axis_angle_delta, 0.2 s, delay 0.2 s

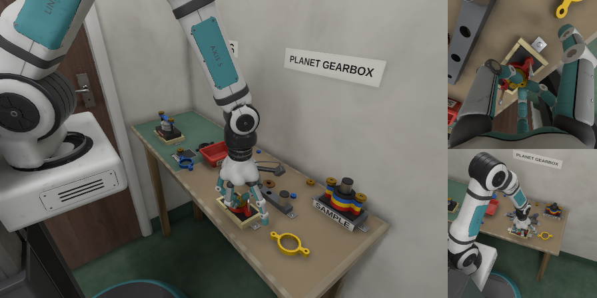R 421 -154 51, 0 0 -100, -97 23 0, 11, tips 0 -13 132, 89 -29 145, 8 10 132, -8 11 132, -100 -33 140. Base. Camera 106 -549 511, 49 72 -50, 82 -57 -2

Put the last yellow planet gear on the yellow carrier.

position: 0.1 0.0 -0.9; rotation: -0.69 0.17 -0.71 0.3; gripper: 0.0; thumb: 0.0 0.6 -0.5; index: 0.0 0.0 0.0; middle: -0.3 -0.6 -0.4; ring: 0.3 -0.4 -0.3; little: 0.0 0.0 0.0
base: 0.0 0.0 0.0
